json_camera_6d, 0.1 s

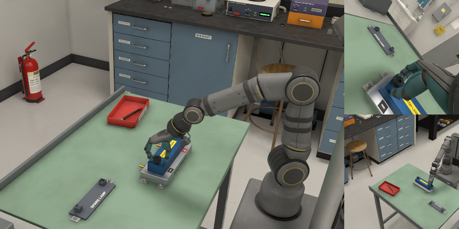R -45 143 1264, -4 87 50, -98 -14 17, 31, tips 13 17 104, 18 61 105, 4 61 105. Base. Camera 842, 5 -86 -50
{"arm": {"position": [-0.045, 0.143, 1.264], "rotation": [-0.218, 0.481, -0.849, -0.975, -0.141, 0.171], "gripper": 0.031, "thumb": [0.013, 0.017, 0.104], "index": [0.018, 0.061, 0.105], "middle": [0.004, 0.061, 0.105]}, "base": [0.000, 0.000, 0.000]}

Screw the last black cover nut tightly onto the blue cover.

{"arm": {"position": [-0.046, 0.142, 1.264], "rotation": [0.171, 0.501, -0.849, -0.984, 0.048, -0.171], "gripper": 0.030, "thumb": [0.013, 0.017, 0.104], "index": [0.018, 0.060, 0.105], "middle": [0.003, 0.061, 0.105]}, "base": [0.000, 0.000, 0.000]}
